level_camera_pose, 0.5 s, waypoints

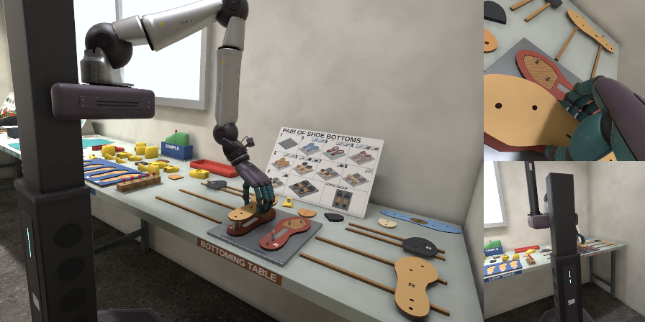R 68 311 767, 3 100 4, 84 0 -55, 51, tips 15 12 124, 21 80 125, 4 76 126, -13 75 121, -28 74 109. Base. Camera 378, 2 23 97, 100 -7 0
R517578442503600504584500445051t500500500i500500500m500500500r500500500l500500500 B500500500

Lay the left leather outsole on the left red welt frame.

R517578442503600505584500445037t500514499i500493499m500496499r500498500
